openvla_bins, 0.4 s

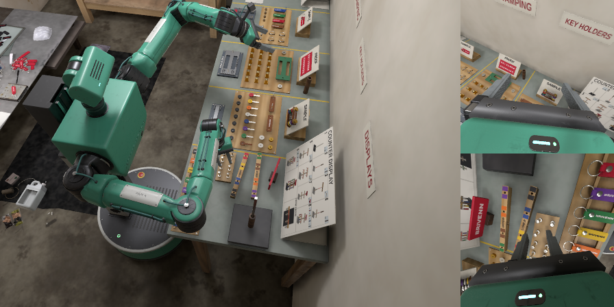R -25 37 1362, 23 66 72, -96 27 7, 37. L 156 -469 1285, 84 14 52, 18 84 -51, 110. Base. Camera 1299, 1 -52 -85

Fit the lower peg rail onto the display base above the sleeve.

162 118 152 138 135 184 86 128 128 128 128 128 128 255 128 128 128
